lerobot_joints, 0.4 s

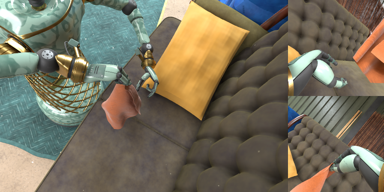R joints 169 42 39 130 56 30 -80, 419 -80 819, 51 32 -80, 78 21 59, 0, tips 12 36 105, 14 46 106, 5 38 53. L joints 37 48 118 92 -31 -15 -25, 440 48 547, -4 -94 -34, -99 9 -14, 29, tips 13 -11 104, 13 -67 105, 5 -37 63. Torso joints 324. Camera 539 -311 1317, -11 41 -91, 86 49 12
{"right_j1.pos": 169.5, "right_j2.pos": 42.1, "right_j3.pos": 38.6, "right_j4.pos": 129.7, "right_j5.pos": 55.9, "right_j6.pos": 29.9, "right_j7.pos": -79.5, "right_grip.pos": 0, "right_thumb_x.pos": 12.4, "right_thumb_y.pos": 35.5, "right_thumb_z.pos": 105.1, "right_index_x.pos": 13.6, "right_index_y.pos": 46.1, "right_index_z.pos": 106.3, "right_middle_x.pos": 5.4, "right_middle_y.pos": 37.8, "right_middle_z.pos": 52.8, "left_j1.pos": 37.4, "left_j2.pos": 47.6, "left_j3.pos": 118.3, "left_j4.pos": 92.4, "left_j5.pos": -30.8, "left_j6.pos": -15.0, "left_j7.pos": -24.7, "left_grip.pos": 36, "left_thumb_x.pos": 12.8, "left_thumb_y.pos": -11.0, "left_thumb_z.pos": 104.3, "left_index_x.pos": 12.8, "left_index_y.pos": -67.4, "left_index_z.pos": 105.1, "left_middle_x.pos": 4.8, "left_middle_y.pos": -36.9, "left_middle_z.pos": 62.7, "t1.pos": 323.9}

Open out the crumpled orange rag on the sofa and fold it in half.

{"right_j1.pos": 169.3, "right_j2.pos": 42.5, "right_j3.pos": 38.6, "right_j4.pos": 130.1, "right_j5.pos": 55.3, "right_j6.pos": 30.1, "right_j7.pos": -79.1, "right_grip.pos": 0, "right_thumb_x.pos": 19.0, "right_thumb_y.pos": 76.5, "right_thumb_z.pos": 77.4, "right_index_x.pos": 23.1, "right_index_y.pos": 3.8, "right_index_z.pos": 75.2, "right_middle_x.pos": 5.4, "right_middle_y.pos": 37.8, "right_middle_z.pos": 52.7, "left_j1.pos": 37.4, "left_j2.pos": 47.6, "left_j3.pos": 118.3, "left_j4.pos": 92.4, "left_j5.pos": -30.8, "left_j6.pos": -15.0, "left_j7.pos": -24.7, "left_grip.pos": 35, "left_thumb_x.pos": 13.0, "left_thumb_y.pos": -11.0, "left_thumb_z.pos": 104.3, "left_index_x.pos": 12.3, "left_index_y.pos": -67.6, "left_index_z.pos": 105.1, "left_middle_x.pos": 4.8, "left_middle_y.pos": -37.0, "left_middle_z.pos": 62.8, "t1.pos": 323.9}
